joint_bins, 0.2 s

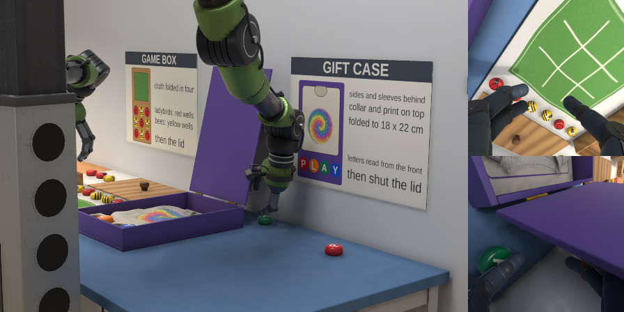R joints -14 25 38 8 -57 -60, 590 11 61, 27 71 -66, 21 62 75, 50, tips 0 -36 146, 12 31 147, -12 31 146. L joints 26 -13 105 -41 -84 -89, 342 433 156, 10 7 -99, -40 92 2, 43, tips 0 30 145, 12 -30 147, -12 -29 147. Torso joints 835. Base. Camera -824 -1128 454, 75 64 -16, 65 -76 0

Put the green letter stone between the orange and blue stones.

126 135 115 127 135 128 94 128 129 128 128 128 128 128 128 128 128 128 128 128 128 128 87 128 128 128 128 128 128 128 128 128 128 128 128 128
